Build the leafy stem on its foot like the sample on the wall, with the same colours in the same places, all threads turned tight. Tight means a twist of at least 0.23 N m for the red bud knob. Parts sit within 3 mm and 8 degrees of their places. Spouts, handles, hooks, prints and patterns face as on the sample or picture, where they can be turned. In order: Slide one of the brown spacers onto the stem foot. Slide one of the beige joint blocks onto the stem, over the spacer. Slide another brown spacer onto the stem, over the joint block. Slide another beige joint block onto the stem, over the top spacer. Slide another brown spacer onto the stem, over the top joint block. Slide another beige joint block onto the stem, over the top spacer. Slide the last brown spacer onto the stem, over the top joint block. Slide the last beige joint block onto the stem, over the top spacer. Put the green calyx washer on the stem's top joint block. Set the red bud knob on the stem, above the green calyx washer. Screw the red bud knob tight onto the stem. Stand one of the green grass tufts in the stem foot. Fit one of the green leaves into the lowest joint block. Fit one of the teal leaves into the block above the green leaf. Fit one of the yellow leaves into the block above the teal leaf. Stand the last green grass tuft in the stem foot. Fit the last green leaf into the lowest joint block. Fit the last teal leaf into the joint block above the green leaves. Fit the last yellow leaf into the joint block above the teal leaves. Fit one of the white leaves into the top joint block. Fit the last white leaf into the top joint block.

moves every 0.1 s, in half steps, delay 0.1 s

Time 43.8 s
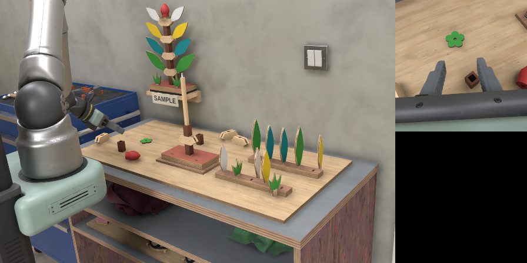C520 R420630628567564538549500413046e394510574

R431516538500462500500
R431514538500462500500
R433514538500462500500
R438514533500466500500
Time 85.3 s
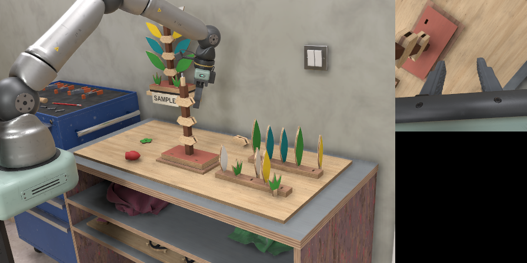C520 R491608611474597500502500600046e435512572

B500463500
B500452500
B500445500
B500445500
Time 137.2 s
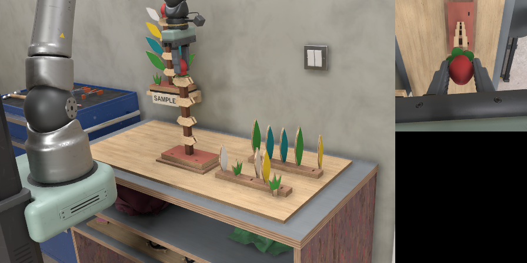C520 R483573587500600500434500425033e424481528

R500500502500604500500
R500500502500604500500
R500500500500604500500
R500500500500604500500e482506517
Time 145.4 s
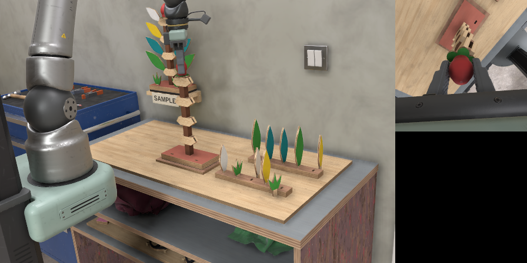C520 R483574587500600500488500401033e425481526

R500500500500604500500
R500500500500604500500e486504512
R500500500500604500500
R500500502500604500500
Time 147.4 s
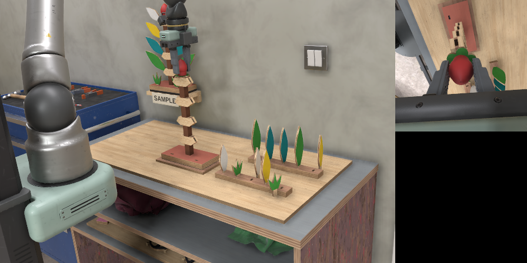C520 R483574587500600501582500557033e406490546

R500500500498604500500
R500500500500602500500e474538542
R500500500500602500500
R500500500500604500500
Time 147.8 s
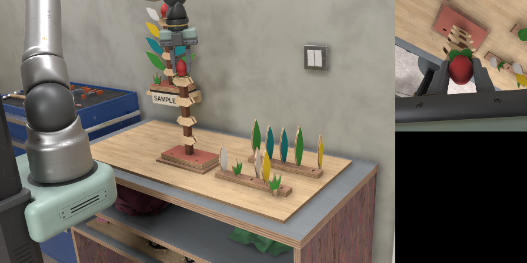C520 R483574587500600500598500481033e400497555

R500500500500604500500
R500500500498604500500
R500500500498580500500
R500500500500538500500
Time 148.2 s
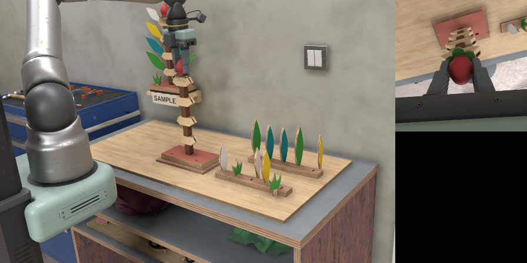C520 R483574587500600500563500423033e396506563

hold
hold
R500500500500500500512
hold
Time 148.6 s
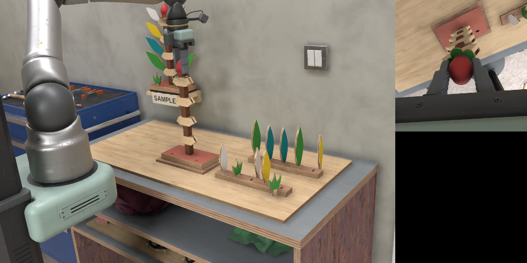C520 R483574587500600500549500413036e396508564

hold
hold
R500500500500492500500e498504502
R500500500500456500500
R500500500500420500500
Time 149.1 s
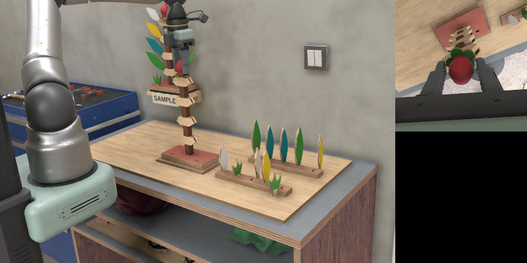C520 R483574587500600500551500414045e395508565

R500498500500404500500
R500500500500400500500
R500500500500400500500
R500500500500400500500e519466465
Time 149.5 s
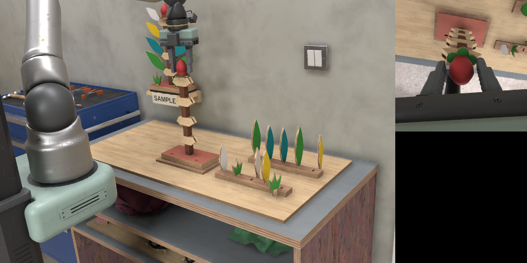C520 R483574587500600500594500465045e399500557

R500500500500400500500
R500500500500400500500
R500498500502400500500
R500498500500400500500e524476468
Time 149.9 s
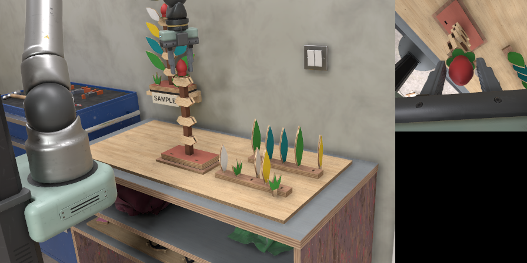C520 R483574587500600500591500540045e404492549

R500500500500400500500
R500502500500400500500
R500500498500402500500
R500498500500400500500
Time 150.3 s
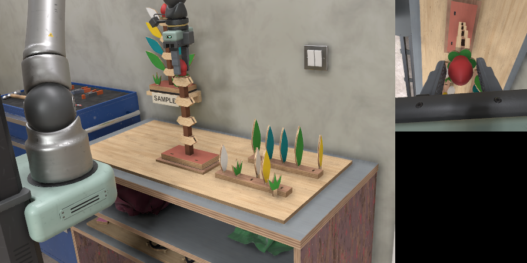C520 R483574587500600500538500593045e410487542

R500500502500400500500e520490481
R500500500500400500500
R500500500500400500500
R502500498500400500500
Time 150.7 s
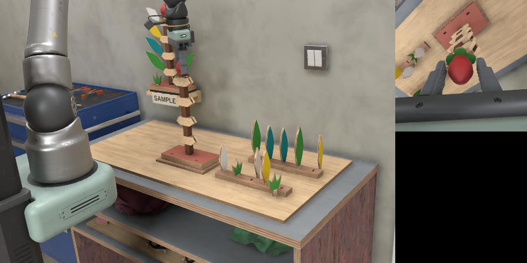C520 R483574587500600500463500593045e414484536

R500500500500402500500
R498500500500408500500
R500500500500442500500
hold
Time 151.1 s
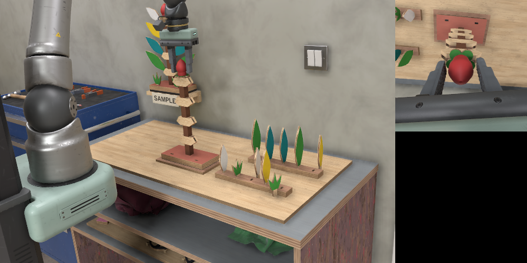C520 R483574587500600500414500550045e419482532

hold
hold
R500500500500500500496
hold
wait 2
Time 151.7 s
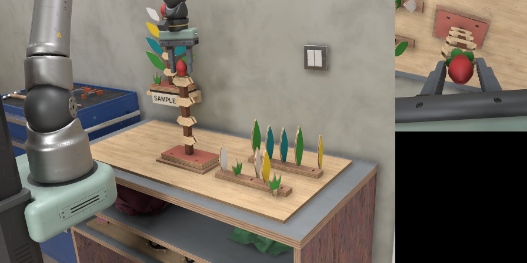C520 R483574587500600500406500535045e419482532

R500500500500500500496
hold
R500498500500500500496
hold
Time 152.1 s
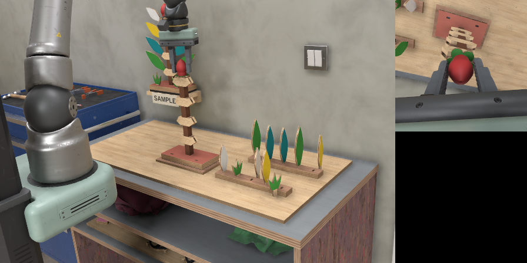C520 R483574587500600500406500535037e419482532

R500500500500500500496
hold
R500500500500508500496e493502507
R500500500500546500500
R500500500500586500500
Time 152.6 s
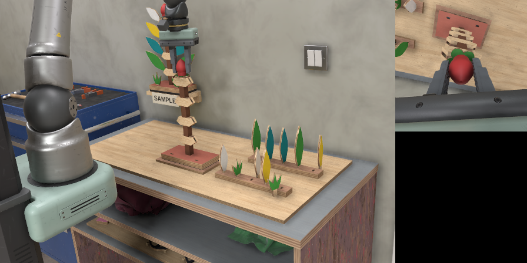C520 R483574587500600500407500537033e419482532

R500500500500602500500
R500500500500606500500e479510521
R500500500500606500500
R498500500500598500500
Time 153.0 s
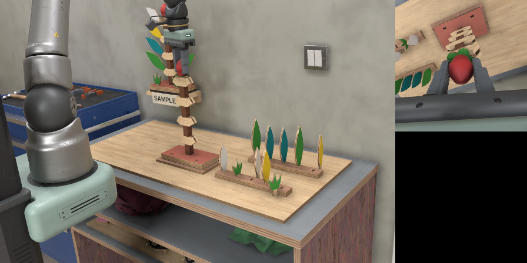C520 R483574587500600500455500589033e415484536

R498500500500562500500
hold
hold
hold
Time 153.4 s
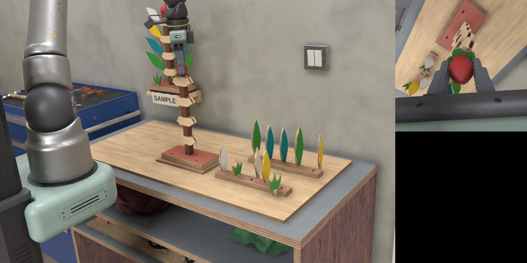C520 R483574587500600500501500600033e412485539

R498500500500544500500
R498500500500590500500e476516528
R498500502500604500500
R498500502500606500500
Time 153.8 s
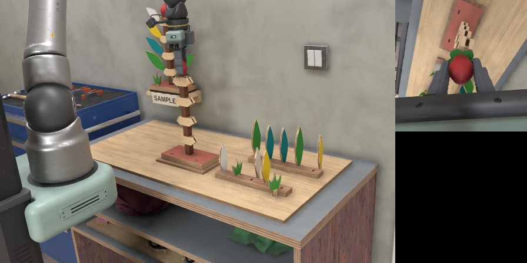C520 R483574587500600500525500597033e410487541

R500500502500606500500e471526536
R500498502500598500500
R500498502500560500500
R500498502500520500500
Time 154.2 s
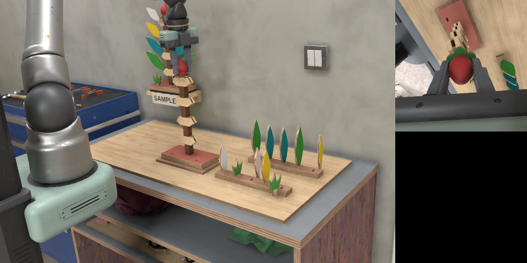C520 R483574587500600500591500542033e404492549

hold
hold
R500498500500544500500
R500498500500590500500e477530536
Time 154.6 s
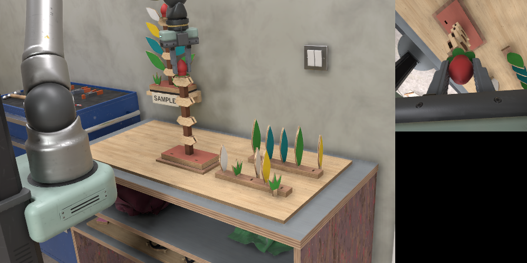C520 R483574587500600500594500533033e403493550

R500498502500604500500
R500498502500606500500
R500498500500606500500
R500498500500598500500e481544539
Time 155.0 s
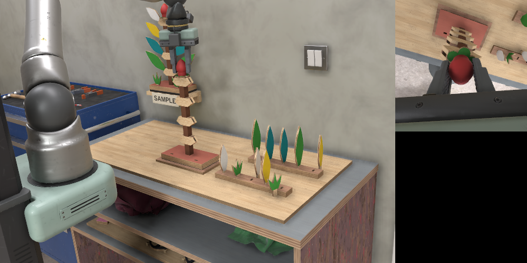C520 R483574587500600500592500460033e398500558

R500498500500560500500
R500498500500522500500
hold
hold
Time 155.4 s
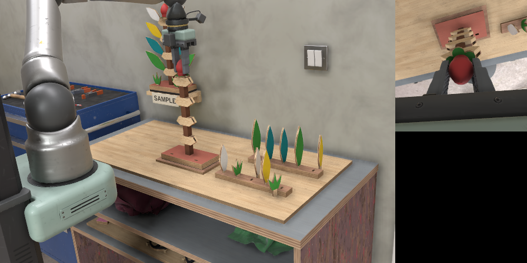C520 R483574587500600500563500423033e396507563

R502498502498498500512
hold
R500500500500500500500
hold
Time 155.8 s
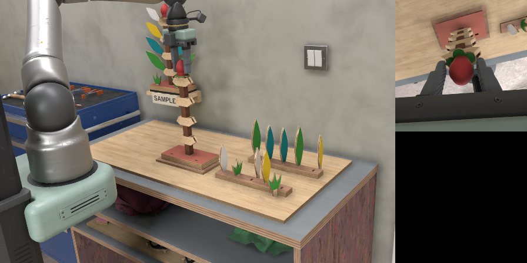C520 R483574587500600500564500423045e396507564

R500500498500492500500
R500500500500458500500
R500500500500422500500
R500500500500406500500
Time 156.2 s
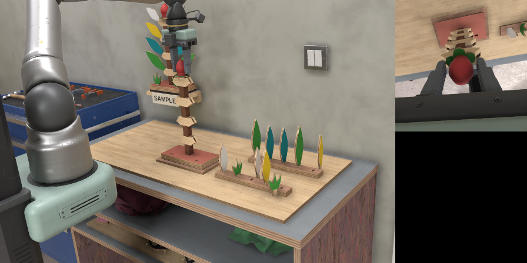C520 R483574587500600500573500432045e397505562

R500500500500402500500
R500500500500402500500
R500500500500404500500e521468465
R500498500500404500500
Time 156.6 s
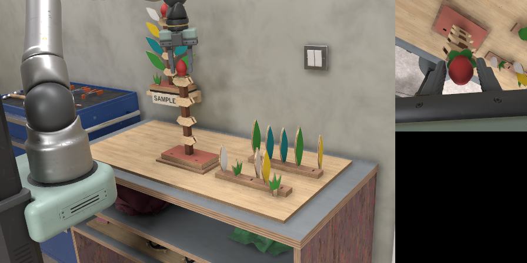C520 R483574587500600500599500490045e401496554

R500498500500402500500
R500500500500402500500e524476468
R500500500500402500500
R500500500500404500500
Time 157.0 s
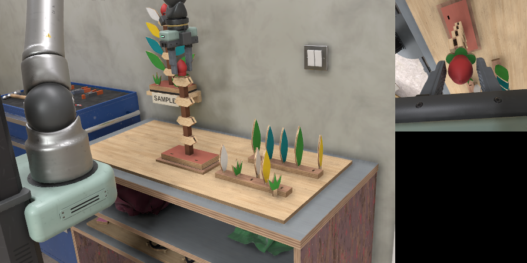C520 R483574587500600500574500567045e406490546

R500500498500404502500
R500500500500402500500e521486477
R500500500500410500500
R500500500500444500500
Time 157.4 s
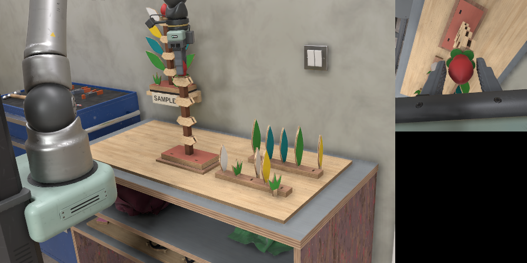C520 R483574587500600500508500600045e412486540

hold
hold
hold
R500500500500500500496
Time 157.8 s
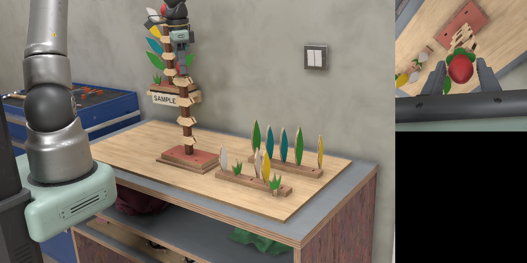C520 R483574587500600500484500599045e413485538

hold
hold
R500500500500500500496
hold
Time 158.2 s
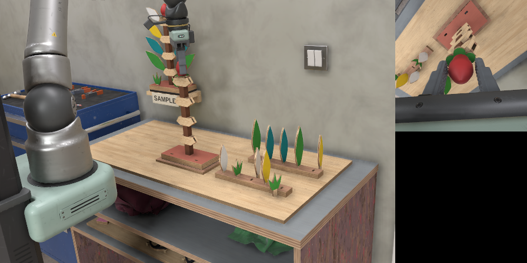C520 R483574587500600500483500599037e413485538

R500500500500500500496
hold
R500500500500500500496
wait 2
R500500500500526500500
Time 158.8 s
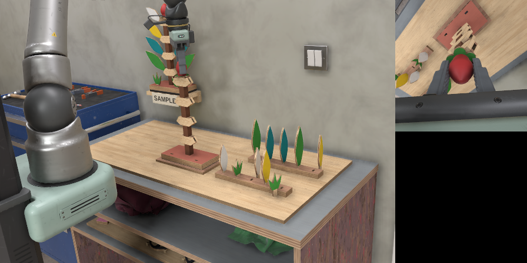C520 R483574587500600500483500599033e413485538

R500500500500568500500
R500500500500596500500e475516526
R500500500500604500500
R500500502500606500500
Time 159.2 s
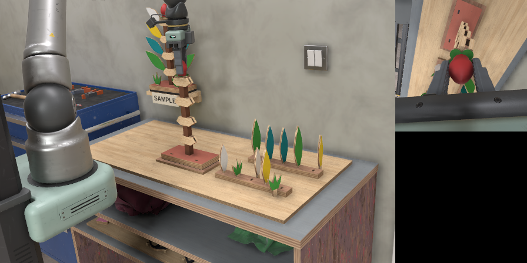C520 R483574587500600500537500593033e410487541

R500500502500606500500
R500500502500582500500e476520532
R500500502500540500500
hold
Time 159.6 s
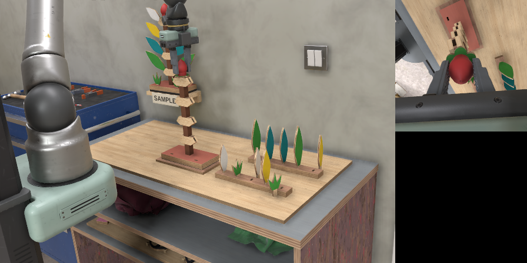C520 R483574587500600500585500553033e405491548

hold
hold
R500500500500544500506
R500500500500590500500
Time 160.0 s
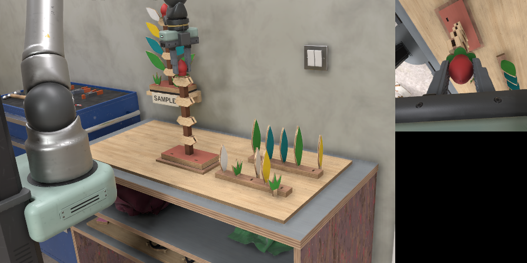C520 R483574587500600500590500544033e405492549

R500500502500604500500
R500500502500606500500e472542542
R500500502500606500500
R500500500498598500500
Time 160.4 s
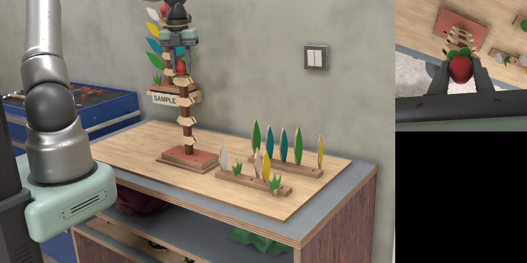C520 R483574587500600501594500467033e400498556

R500500500498562500500
hold
hold
hold
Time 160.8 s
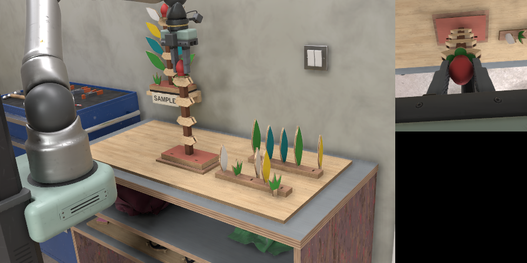C520 R483574587500600500577500436033e397504561

R500498500500504500523
hold
R500500500
hold
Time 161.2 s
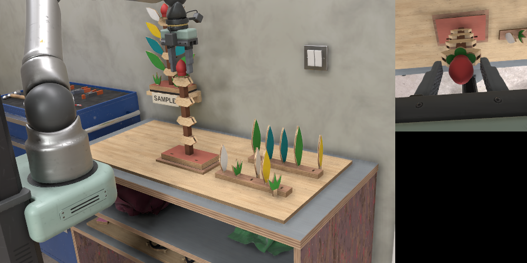C520 R483574587500600500576500435056e397504561

R500490500
R500470500
R495452493502500498500
R487440482
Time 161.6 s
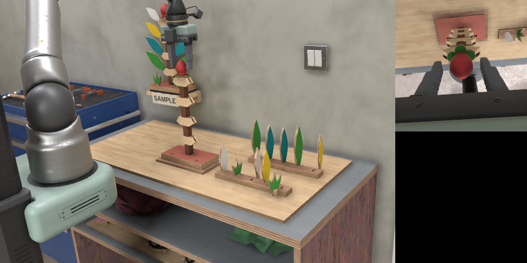C520 R483569587500600500576500435056e397503560

R473460463504500497500e463476467
R458506445507500495500
R452540434509500493500
R458552429509500491500
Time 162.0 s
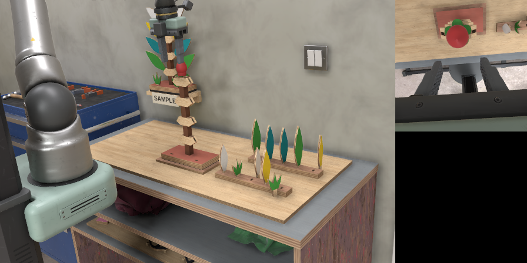C520 R476565578503600505576500435056e389498552

R472558429509500491500
R484564431511500490500
R503570435512500488500
R520574443512500488500
